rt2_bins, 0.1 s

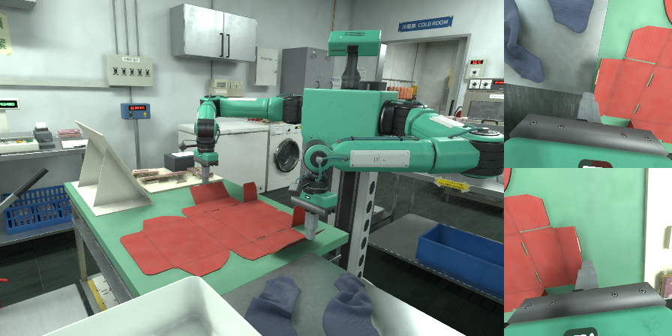R 531 -333 63, 1 -1 -100, -17 -99 1, 0. L 621 193 65, 0 1 -100, -17 -99 -1, 0. Base. Camera 1260 537 427, -73 -63 -26, -66 75 4

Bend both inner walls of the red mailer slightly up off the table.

0 128 126 127 128 128 128 255 128 130 127 128 128 128 255 128 128 128
